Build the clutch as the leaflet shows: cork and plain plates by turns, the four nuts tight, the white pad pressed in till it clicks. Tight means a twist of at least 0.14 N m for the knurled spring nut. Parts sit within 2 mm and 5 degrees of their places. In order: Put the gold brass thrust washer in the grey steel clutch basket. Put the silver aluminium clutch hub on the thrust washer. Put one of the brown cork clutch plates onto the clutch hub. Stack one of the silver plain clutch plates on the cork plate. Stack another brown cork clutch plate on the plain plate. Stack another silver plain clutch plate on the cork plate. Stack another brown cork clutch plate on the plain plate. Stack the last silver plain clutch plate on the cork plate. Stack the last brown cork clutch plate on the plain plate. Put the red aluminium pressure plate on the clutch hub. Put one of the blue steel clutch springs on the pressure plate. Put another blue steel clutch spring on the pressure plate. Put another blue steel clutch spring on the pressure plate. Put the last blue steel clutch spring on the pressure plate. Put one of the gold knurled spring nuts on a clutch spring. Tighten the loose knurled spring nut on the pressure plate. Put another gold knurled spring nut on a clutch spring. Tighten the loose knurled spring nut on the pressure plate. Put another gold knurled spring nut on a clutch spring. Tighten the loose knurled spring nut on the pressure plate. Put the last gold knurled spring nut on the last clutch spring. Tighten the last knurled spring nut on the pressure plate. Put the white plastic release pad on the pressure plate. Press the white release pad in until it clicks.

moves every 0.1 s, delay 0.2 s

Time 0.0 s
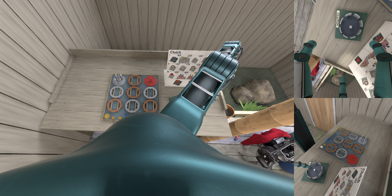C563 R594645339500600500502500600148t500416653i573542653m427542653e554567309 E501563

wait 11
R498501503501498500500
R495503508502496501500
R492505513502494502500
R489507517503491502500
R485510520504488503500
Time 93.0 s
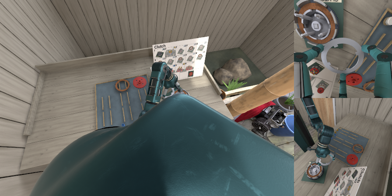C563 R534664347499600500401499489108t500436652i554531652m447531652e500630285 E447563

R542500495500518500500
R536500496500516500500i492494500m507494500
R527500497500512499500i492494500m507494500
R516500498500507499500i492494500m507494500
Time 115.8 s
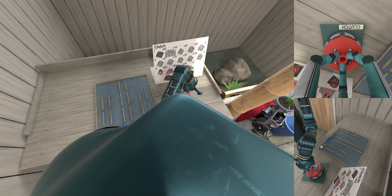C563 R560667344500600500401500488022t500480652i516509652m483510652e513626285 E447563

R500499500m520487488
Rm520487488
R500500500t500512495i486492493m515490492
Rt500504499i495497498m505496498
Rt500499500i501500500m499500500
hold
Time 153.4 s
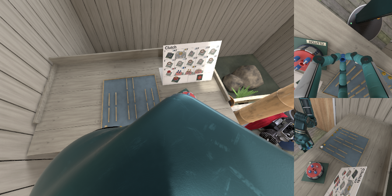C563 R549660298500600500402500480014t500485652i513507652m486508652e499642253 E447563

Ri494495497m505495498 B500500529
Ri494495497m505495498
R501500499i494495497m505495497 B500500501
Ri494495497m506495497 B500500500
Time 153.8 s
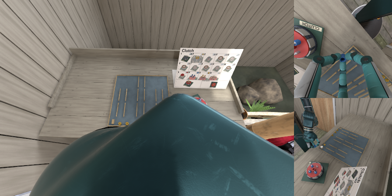C563 R549660298500600500402500480014t500485652i513508652m486508652e499642253 E447563

Ri494495497m506495497 B500500503
Ri494495497m505495497 B500500506
Ri494495497m505495497 B500500507
Ri494495497m505494497 B500500509
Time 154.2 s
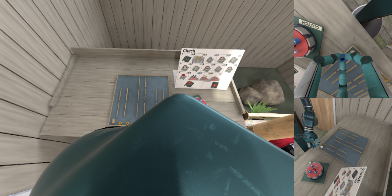C563 R550660298500600500402500480014t500485652i513508652m486508652e499642253 E447563

Ri494495497m506494497 B500500510
Ri494495497m506494497 B500500511
Ri494495496m505494496 B500500512
Ri494495496m505494496 B500500514
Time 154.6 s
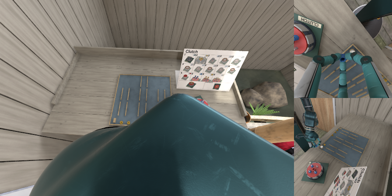C563 R550660298500600500402500480014t500485652i513508652m486508652e499642253 E447563

Ri494495497m505495497 B500500515
Ri494495497m505495497 B500500515
Ri494495497m505495497 B500500516
Ri494495497m505494497 B500500516
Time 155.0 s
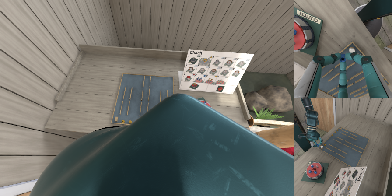C563 R550660298500600500402500480014t500485652i513507652m486508652e499642253 E447563

Ri494495497m505494497 B500500517
Ri494495497m505494497 B500500517
Ri494495497m505494497 B500500518
Ri494495497m505494497 B500500518
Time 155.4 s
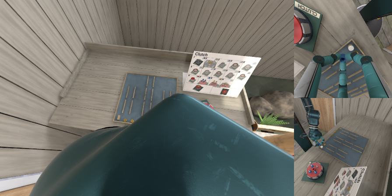C563 R550660298500600500402500480014t500485652i513508652m486508652e499642253 E447563

Ri494495496m505494497 B500500518
Ri494495496m505494497 B500500517
Ri494495496m505494497 B501500517
Ri494495497m505494497 B501500517
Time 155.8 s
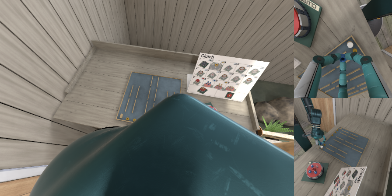C563 R550660298500600500402500480014t500485652i513508652m486508652e499642253 E447563

Ri495495497m505494497 B500500516
Ri495495497m505494497 B500500515
Ri494495497m505494497 B500500515
Ri494495497m505494497 B500500514
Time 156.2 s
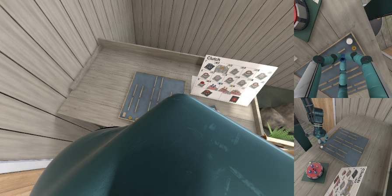C563 R550660298500600500402500480014t500485652i513508652m486508652e499642253 E447563

Ri494495497m505494497 B500500513
Ri494495497m505494497 B500500511
Ri494495497m505494497 B500500510
Ri494495497m505494497 B500500509
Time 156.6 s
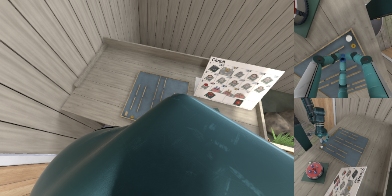C563 R550660298500600500402500480014t500485652i513508652m486508652e499642253 E447563

Ri494495497m505494497 B500500508
Ri494495496m505494497 B500500506
Ri494495496m505494497 B500500504
Ri494495497m505494497 B500500503
